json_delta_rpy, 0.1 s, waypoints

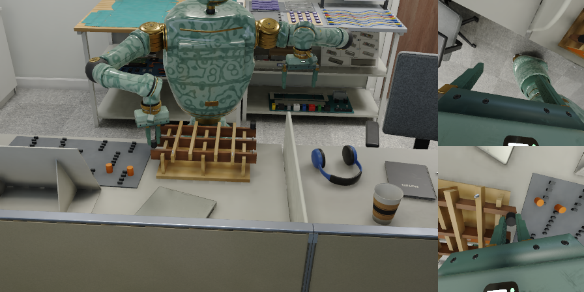R 551 -253 142, 0 0 -100, 21 -98 0, 20. L 333 327 234, 0 0 -100, 0 -100 0, 110. Base. Camera 2011 -216 1007, -84 11 -52, 13 99 1

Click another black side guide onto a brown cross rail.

{"right": {"position": {"x": -1.1, "y": -0.2, "z": -11.9}, "rotation": {"roll": 0.0, "pitch": 0.2, "yaw": 0.0}, "grip": 0.00}, "left": {"position": {"x": 0.1, "y": -0.1, "z": -0.3}}, "base": {"forward": 0.0, "left": -0.3, "turn_left": 0.0}}
